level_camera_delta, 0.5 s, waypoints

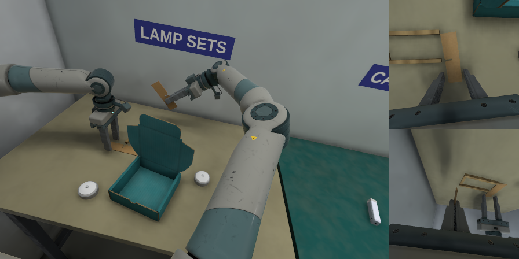R -56 441 720, -76 64 13, -17 0 -98, 2. L -257 564 556, 0 100 0, -18 0 -98, 52. Camera 585, 8 63 77, 99 -13 0

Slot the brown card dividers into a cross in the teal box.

R500499500500500500498 L500509500500500500483
